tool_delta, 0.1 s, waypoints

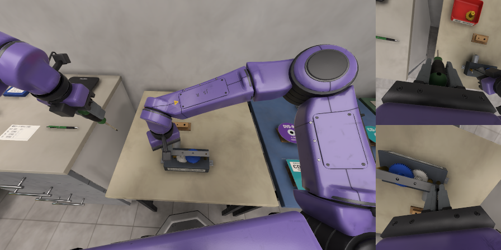R -77 477 250, 0 100 0, -91 0 -41, 8. L -292 321 296, 2 95 31, 100 0 -5, 35. Base. Head -8 52. Camera 575, 0 79 62, 100 0 0

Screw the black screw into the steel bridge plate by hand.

R500499500500500573499 L500501500500500499490 B500500500 E501500
